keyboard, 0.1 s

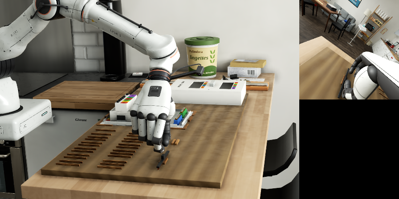R 17 489 1317, 1 100 0, -26 0 -96, 13, tips 25 42 155, 25 91 156, 9 61 105, -14 57 93, -30 55 84. Base. Camera 544, -1 25 97, 100 4 0

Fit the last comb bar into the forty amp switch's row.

> f4 x1
